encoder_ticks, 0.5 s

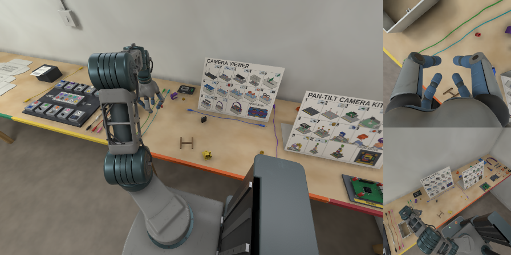R joints 30 41 25 93 0 62 94, 338 -474 120, 0 0 -100, -97 -26 0, 44, tips 0 -31 157, 32 0 158, 0 32 157, -31 0 157. Torso joints 553. Base. Head -74 50. Camera -39 89 720, 17 -62 -77, -96 -27 0
2392,2514,2337,3105,2042,2752,3120,44,0,-31,157,32,0,158,0,32,157,-31,0,157,553,0,0,2048,1201,2620

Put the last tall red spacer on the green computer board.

2508,2416,2504,2859,2041,2831,3104,44,0,-32,157,32,0,158,0,32,157,-32,0,157,553,0,0,2048,1202,2621
